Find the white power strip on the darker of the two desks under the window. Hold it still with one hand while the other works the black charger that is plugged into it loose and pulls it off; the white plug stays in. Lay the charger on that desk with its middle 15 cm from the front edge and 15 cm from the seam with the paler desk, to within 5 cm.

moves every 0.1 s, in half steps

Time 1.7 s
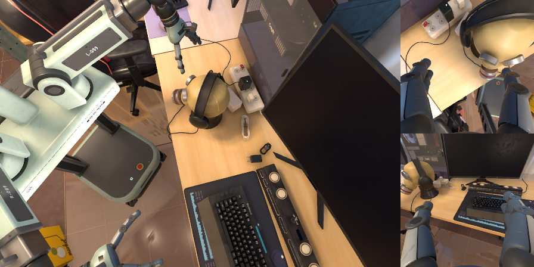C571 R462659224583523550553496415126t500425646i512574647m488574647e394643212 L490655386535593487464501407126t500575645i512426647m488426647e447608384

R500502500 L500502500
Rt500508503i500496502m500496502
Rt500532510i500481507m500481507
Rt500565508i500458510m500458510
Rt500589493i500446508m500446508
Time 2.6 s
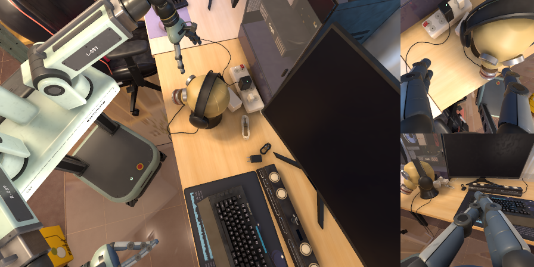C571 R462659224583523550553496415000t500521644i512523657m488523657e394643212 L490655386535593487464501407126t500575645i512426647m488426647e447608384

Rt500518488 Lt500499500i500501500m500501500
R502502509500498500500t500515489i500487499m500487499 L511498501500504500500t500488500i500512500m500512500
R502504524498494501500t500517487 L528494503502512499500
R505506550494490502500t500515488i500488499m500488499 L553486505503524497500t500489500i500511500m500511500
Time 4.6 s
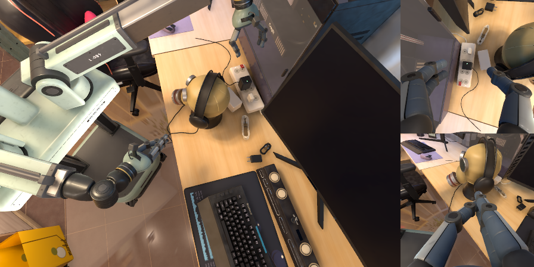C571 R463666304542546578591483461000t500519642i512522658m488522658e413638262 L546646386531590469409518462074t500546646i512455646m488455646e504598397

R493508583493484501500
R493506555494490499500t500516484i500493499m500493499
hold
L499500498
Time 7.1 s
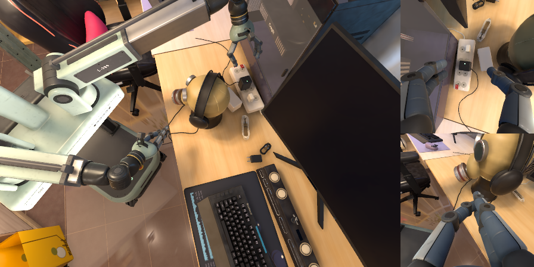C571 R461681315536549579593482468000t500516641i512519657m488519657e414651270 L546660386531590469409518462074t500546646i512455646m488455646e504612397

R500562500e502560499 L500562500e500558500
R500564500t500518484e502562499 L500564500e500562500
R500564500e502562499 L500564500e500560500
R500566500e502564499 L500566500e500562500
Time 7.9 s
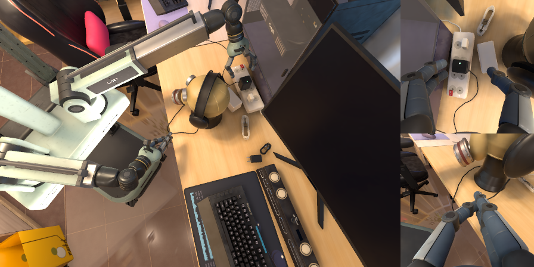C571 R461701315536549579593482469000t500518640i512521658m488521658e414670270 L546680386531590469409518462074t500546646i512455646m488455646e504631397

R500548500t500516485e502548499 L500546500e500546500
R500536500t500517484 L500536500
Ri500495499m500495499e502520499 Le500518500
Rt500516485
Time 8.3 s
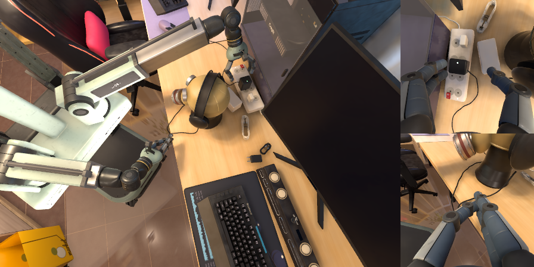C571 R461706315536549579593482469000t500518640i512521658m488521658e414676270 L546685386531590469409518462074t500546646i512455646m488455646e504637397

Ri500496500m500496500
Ri500495500m500495500
hold
Rt500513487i500495500m500495500
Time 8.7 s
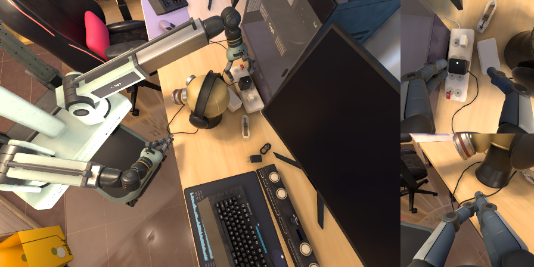C571 R461707315536549579593482469000t500519640i512523658m488523658e414677270 L546685386531590469409518462074t500546646i512455646m488455646e504638397

Rt500514486i500492499m500492499
Rt500516484 L503506500
Rt500514487i500494499m500494499 L511518501
Rt500514488i500495500m500495500 L522536505
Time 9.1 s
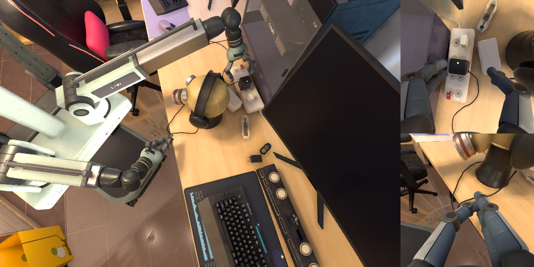C571 R461707315536549579593482469000t500519639i512521658m488521658e414677270 L547687386531590469409518462074t500546646i512455646m488455646e505638397

Ri500496500m500496500 L538556508500502500500
Ri500493499m500493499 L543570511
L540572511
Rt500513488i500494499m500494499 L529568507
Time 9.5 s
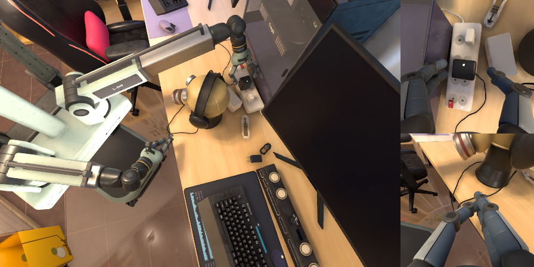C571 R461707315536549579593482469000t500519640i512521658m488521658e414677270 L553696388530590468409518462074t500546646i512455646m488455646e511646399

Rt500513489i500497499m500497499 L519558505
Ri500494498m500494498 L513546503
L507530502
Rt500513489 L503516500
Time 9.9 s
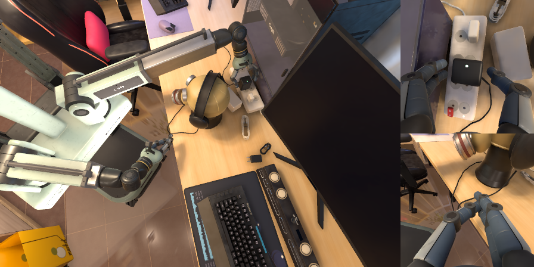C571 R461707315536549579593482469000t500521639i512521656m488521656e414677270 L555703388531590468409518462074t500546646i512455646m488455646e513652399

Ri500492498m500492498
Rt500511491i500494499m500494499
Rt500513488i500490497m500490497
Rt500510491i500495499m500495499
R498502504t500512489 Lt500495500i500505500m500505500
R498504520500498500500
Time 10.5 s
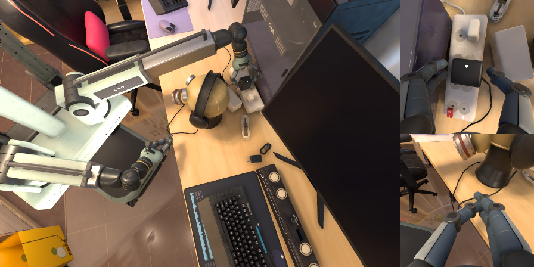C571 R461707316536549579593482469000t500522638i512521656m488521656e414677270 L555704388531590469409518462070t500544646i512457647m488457647e513653399

R496508542496494498500t500510490i500495500m500495500 Li500505500m500505500
R493512573493490498500t500511489 Lt500496500i500505500m500505500
R490514601491488495500t500509491 Lt500495500i500505500m500505500
R485516624489488493500t500511490 Li500505500m500505500
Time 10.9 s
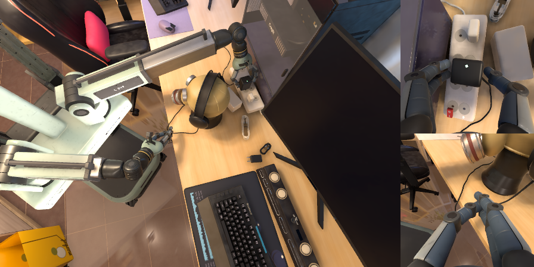C571 R460708327533551579594479474000t500521638i512521657m488521657e415677277 L555704388531590469409518462059t500539646i512463647m488463647e513653399

R481516634487488490500t500510492i500491498m500491498 Lt500495500i500505500m500505500
R479518641487490487500t500511491i500494499m500494499 Lt500495500i500505500m500505500
R480516643489494483500t500514488i500491498m500491498 Lt500495500i500505500m500505500
R484518645491500479500t500510491i500495499m500495499 Lt500499500i500505500m500505500
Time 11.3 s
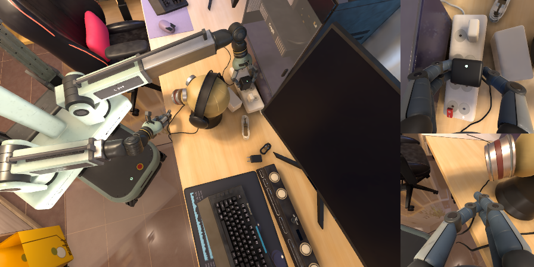C571 R457711349533554577594471480000t500522639i512521656m488521656e413677294 L555704388531590469409518462050t500535646i512468647m488468647e513653399

R493518640491508474500t500512490i500491497m500491497 Li500505500m500505500
R506518627495518468500t500511491i500490497m500490497 Li500505500m500505500
R515518607499526464500t500509492i500495499m500495499 L497502500500498500500t500486497i500509498m500509498
R523516579501530463500t500511491 L492502499500492500500t500467488i500522493m500522493
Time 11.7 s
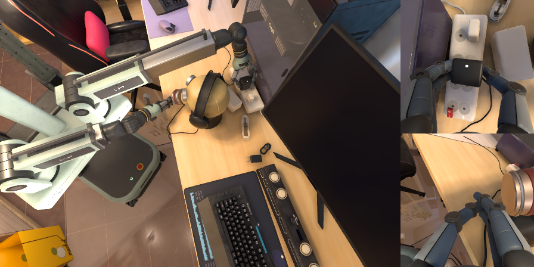C571 R458714369549550572585456473000t500522638i512521655m488521655e407681312 L555704388531590469409518462046t500534646i512470647m488471647e513653399

R527514555504534463500t500513488i500495500m500495500 L486502499500486500500t500452476i500535486m500535486
R530512530504536463500t500509491i500494500m500494500 L480500498500480500500t500452474i500538484m500538484
R528510516505534462500t500510491 L479500496500476500500t500453474i500539483m500540483
R521510504505528462500t500509492 L477500498500472500500
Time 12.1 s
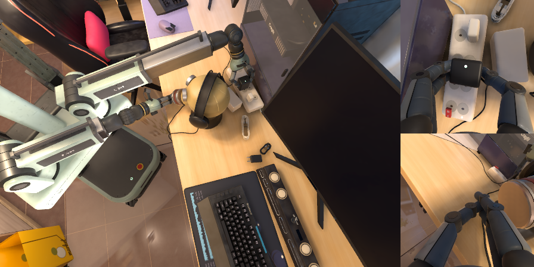C571 R463715374567539563571443459000t500522638i512522656m488522656e401688322 L553704388533590471413518455043t500531645i512471646m488470646e509653398

R516508497506522467500t500511490 L479500496500472500500t500454475
R509504495504516473500i500491498m500491498 L482500497500476500500
R503502500505508481500t500511491i500494498m500494498 L485500497500480500500
R500500503503502485500t500510492i500491497m500491497 L487500497500484500500
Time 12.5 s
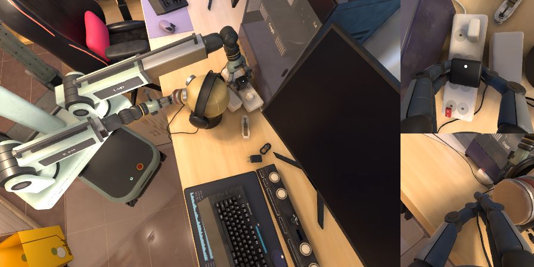C571 R465715374579525556556433451000t500523638i512521656m488521656e397694325 L550704388537590476420518443043t500531644i512471646m488470647e504653395

R498500504504500486500i500495499m500495499 L489500499500484500500
R495496507506496485500t500509493 L486500499500480500500
R491492515508490481500t500510491 L483500498500476500500
R487478529509480477500t500508492 L480500498500474500500
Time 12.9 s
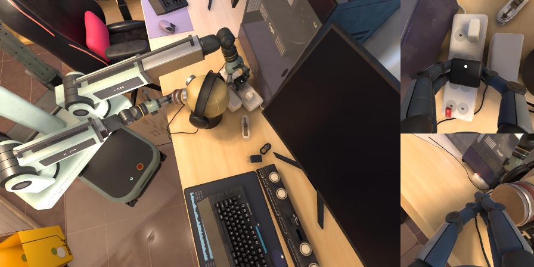C571 R465714375580516558550430450000t500523638i512522656m488522656e396697326 L548704388539590480426518435043t500531644i512471646m488470647e501653393

R481466544511474476500t500510491 L482500497500476500500
R480452560511468476500 L486500499
R483442574510464474500t500508493 L493500501500490500500
R502442591507462474500t500510491
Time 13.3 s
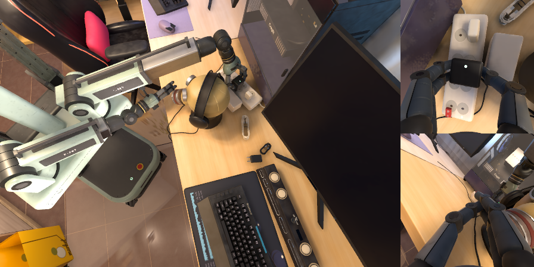C571 R462706385571502571548426454000t500523638i512522656m488522656e399698327 L546704388540590483431518430043t500531644i512471646m488470647e498653390

R522452603504464476500t500508493
R553478606499472483500t500510492
R579506600494480489500t500509493
R600526588493490495500t500511492i500494499m500494499
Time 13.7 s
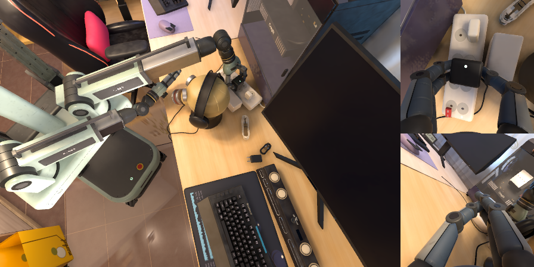C571 R470702401559496581548421461000t500523638i512522656m488522656e412698336 L546704388540590483431517429043t500531644i512471646m488470647e498653390

R613536578496498501500t500509492
R616536566501506504500t500510491
R614532554506510508500t500508492
R597522540509512508500t500510491
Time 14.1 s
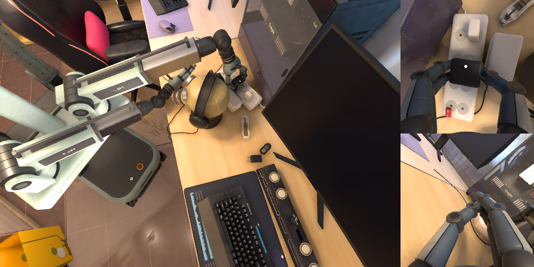C571 R488707412561497579549422460000t500524638i512522656m488522656e429703348 L546704388540590483431517429043t500531644i512471646m488470647e498653390

R576514526509512508500t500511490
R547506513508508506500t500510492
hold
Rt500509493
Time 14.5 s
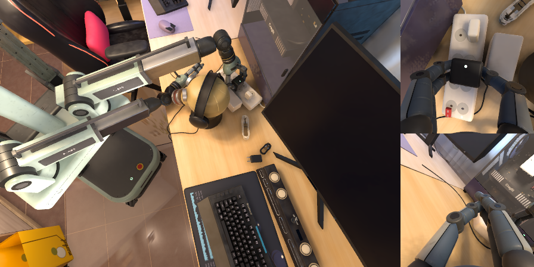C571 R496708415564496577549426455000t500524638i512522656m488522656e436705354 L546704388540590483431517429043t500531644i512471646m488470647e498653390

Rt500508493
Rt500510491
Rt500511489i500493500
R502502499500502500500t500508493
R512504493501508502500t500509492
R525506487504514505500i500492499
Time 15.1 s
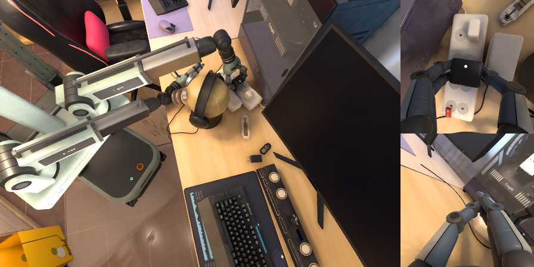C571 R496708414565496576549426454000t500524638i512523657m488522656e437705354 L546704388540590483431517429043t500531644i512471646m488470647e498653390

R551510487508520509500i500490498
R575514493511526514500i500490497m500493500
R591514501518526519500t500511490i500493498
R595512505522526521500t500507494
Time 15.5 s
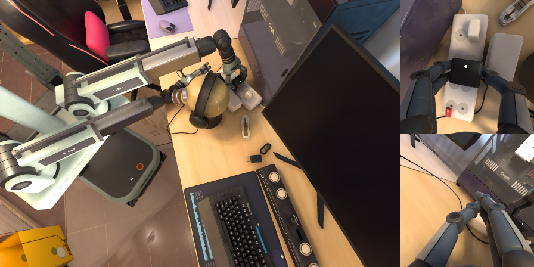C571 R504709413573496569548430446000t500524638i512522656m488523656e441706358 L546704388540590483431517429043t500531644i512471646m488470647e498653390

R584504501531524522500t500508493m500489498
R572496493535522521500t500509493m500492499
R557492482538522518500t500508494m500490498
R547490469540524517500i500494500m500493499
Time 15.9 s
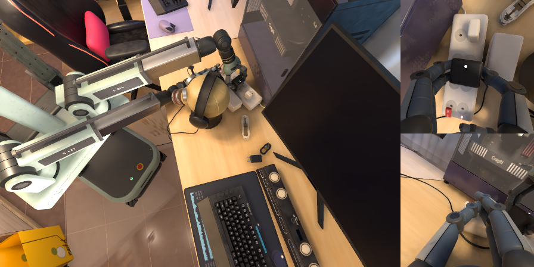C571 R519709413582495557547448428000t500524639i512522656m488522657e449707363 L546704388540590483431517429043t500531644i512471646m488470646e498653390

R540492457540526517500m500490497
R534496449538528518500t500508494m500493498 Lt500454476i500539482m500540482
R530502445536528519500t500507494i500493500m500489497
R525508446534526519500t500510492i500489499m500494499
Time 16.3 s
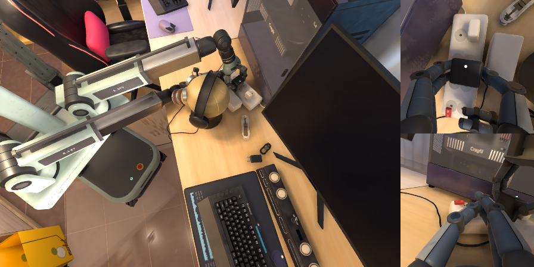C571 R524708406589492546541466415000t500524639i512523657m488522656e450707364 L546704388540590483431517429043t500531645i512471646m488471646e498653390

R519518456524520517500t500509492i500492499m500494500
R511524473513514516500
R504522486504506512500t500509493
Ri500491498m500488498
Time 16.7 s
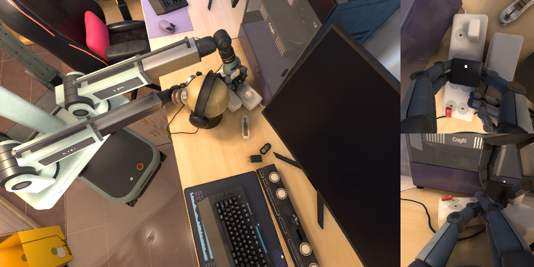C571 R527710400593496535534480408000t500524639i512523657m488523656e450708364 L546704388540590483431517429043t500531645i512471646m488471646e498653390

R499508498m500489498
Rt500507495i500490497m500493500
Rt500507494i500493499
R500504500
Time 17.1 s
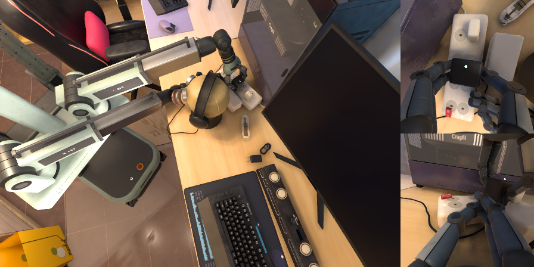C571 R527711400594498535534481408000t500524639i512522656m488523657e450708364 L546704388540590483431517429043t500531645i512471646m488471646e498653390

hold
R502508499500500503500i500493500 L500498497504498502500
R502512499498500504500i500489498m500492498 L502498496505498503500
Ri500490499 L502498496504498502500
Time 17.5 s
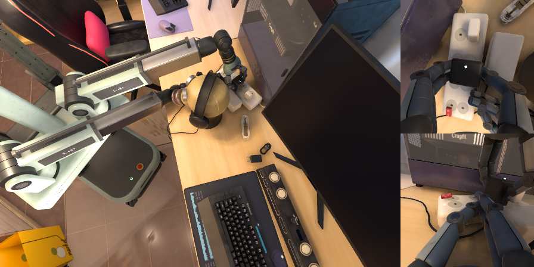C571 R527711400594499535534481408000t500523639i512522657m488523657e450707364 L546704388539591484431518430043t500531645i512471646m488471646e498653390

R500512500498500504500t500508494i500491499m500491498 L500496500497498497500
Ri500491499m500488497 L498496501492498494500
Ri500492499m500485497 L497494503490498490500
Rt500507495i500492499m500487498 L498492501495498494500
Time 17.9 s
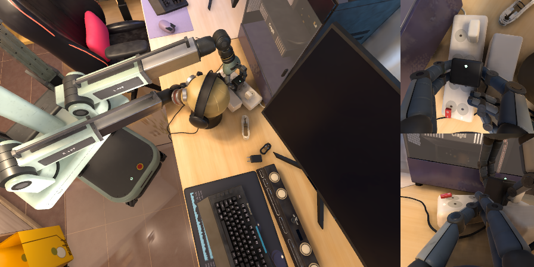C571 R528712400594500535534480408000t500524639i512523657m488522656e450707364 L546704388541589482432517429043t500531645i512471646m488471646e497654391

Rm500486498 L500490500503498500500
Rm500484498 L502488496508498506500
R499514498m500483498 L503486495511498507500
Rt500507494i500492499m500479497 L502484496505498503500
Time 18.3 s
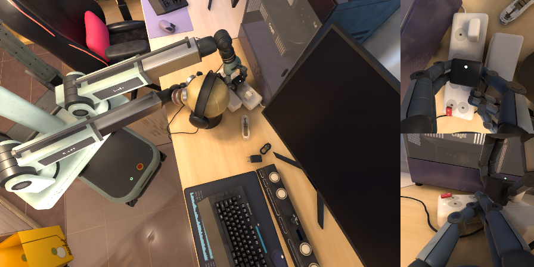C571 R527712400594500534534480408000t500523640i512523657m488523657e450707364 L546703388539591484431517430043t500531645i512471646m488471646e498653390

R500514500501500504500m500479497 L500482500497498497500
Rm500480496 L497486503493498495500
Ri500493500m500478495 L497492503492498494500
Rt500508494 L498488501497498497500
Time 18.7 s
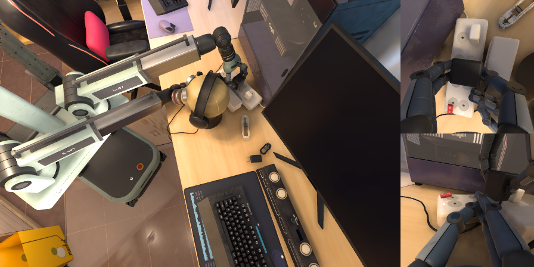C571 R527712399594500534533480408000t500522640i512523658m488521657e450707364 L546700388542589483432518428043t500531645i512471646m488471646e497651390

Ri500493500m500475493 L500484500500500500500
Ri500495500m500474493 L500482500503500503500
Ri500497500m500473493 L502484499
R497514503503498503500t500509493i500496499m500472493 L502488499
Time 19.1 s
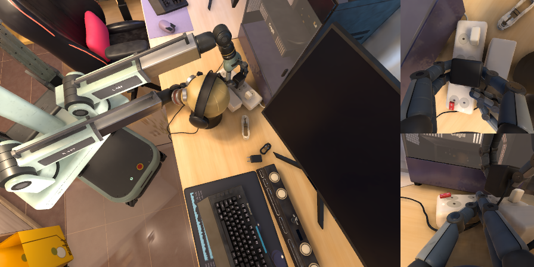C571 R528712399594500534533480408000t500522640i512525658m488520657e451707364 L546697388541590484432518428043t500531645i512471646m488471646e497648390

Rt500510493m500470492
Rt500511492i500493499m500468491
Rt500512492i500491499m500466490
Rt500513491i500490499m500464489
Rt500514491m500463488
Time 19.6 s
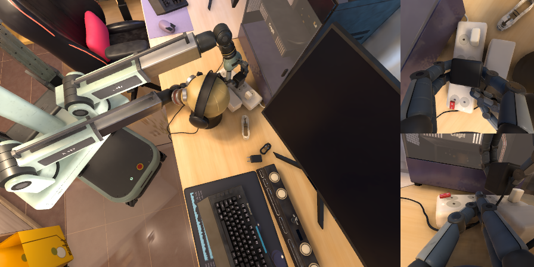C571 R528711399594500534533480408000t500522642i512524658m488519657e450707364 L546696388541590484432518429043t500531645i512471646m488471646e498647390

Rt500516489i500490499m500462488
Rt500515490m500465489
Rt500514490m500464489
Ri500490499m500461488 L500504500
Rt500513491m500461487
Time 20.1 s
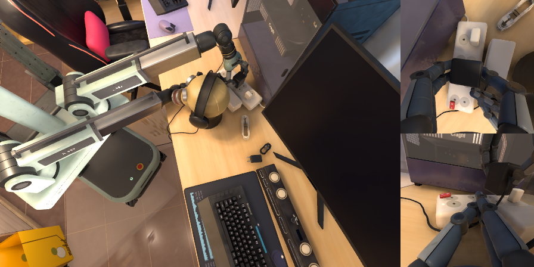C571 R528711399594500534533480408000t500523642i512524658m488520657e450707364 L546696388541590484432518429043t500531645i512471646m488471646e498647390

Rm500458486
Rm500457485
Rt500514491m500457484 Lt500454477m500540481
Rt500513491m500457483
